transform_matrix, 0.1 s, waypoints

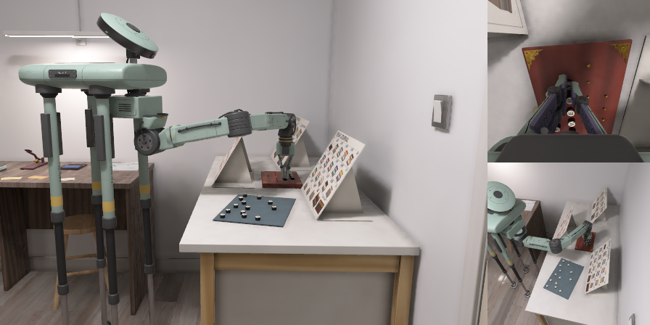R 704 353 50, 1 0 -100, -98 -18 -1, 7. Base. Camera 1022 -1515 462, -26 95 -19, 96 27 1
matrix: 0.176 -0.984 0.010 0.704 -0.984 -0.176 0.003 0.353 -0.001 -0.010 -1.000 0.050; gripper: 0.007
base: 0.000 0.000 0.000

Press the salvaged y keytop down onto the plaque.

matrix: 0.179 -0.984 0.002 0.704 -0.984 -0.179 -0.002 0.353 0.002 -0.001 -1.000 0.033; gripper: 0.008
